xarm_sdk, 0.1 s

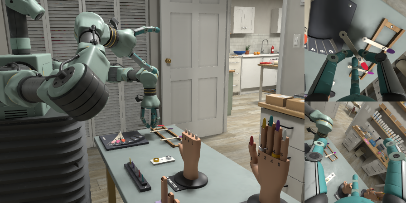R 461 -140 1179, 78 56 -29, 61 -78 13, 142, tips 0 -82 147, 71 41 147, -71 41 147. L 527 132 825, 1 0 -100, 44 90 1, 14, tips 0 17 147, 11 -8 147, -11 -7 147. Base. Camera 295 -1040 1201, 20 96 -21, 98 -21 -3
right.set_servo_cartesian([461.3, -140.0, 1178.7, 155.2, -71.3, 61.8])
right.set_gripper_position(850)
right.move_thumb(0.0, -81.8, 146.7)
right.move_index(70.7, 40.8, 146.7)
right.move_middle(-70.7, 40.8, 146.7)
left.set_servo_cartesian([526.9, 131.6, 825.4, 179.6, 0.4, 153.7])
left.set_gripper_position(82)
left.move_thumb(0.0, 17.5, 147.1)
left.move_index(11.4, -7.8, 147.1)
left.move_middle(-10.9, -7.4, 146.9)
base.move(0.0, 0.0, 0.0)

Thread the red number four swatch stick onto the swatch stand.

right.set_servo_cartesian([461.5, -140.1, 1178.6, 154.9, -71.3, 62.0])
left.set_servo_cartesian([473.2, 129.1, 825.2, 179.8, -0.1, 134.7])
left.set_gripper_position(0)
left.move_thumb(0.0, 14.2, 145.9)
left.move_index(10.4, -5.5, 146.4)
left.move_middle(-9.5, -5.4, 146.3)
base.move(0.1, 0.0, 0.0)
